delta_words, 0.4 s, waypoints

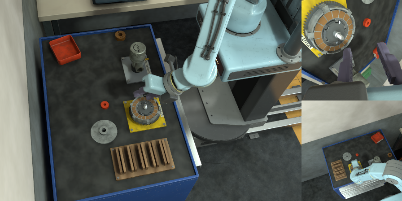R 55 843 528, -64 77 5, -76 -61 -22, 39. Camera 935, 6 85 52, 100 -7 0

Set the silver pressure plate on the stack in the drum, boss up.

R left 71 down 9 near 45 ccw 3 tipright 26
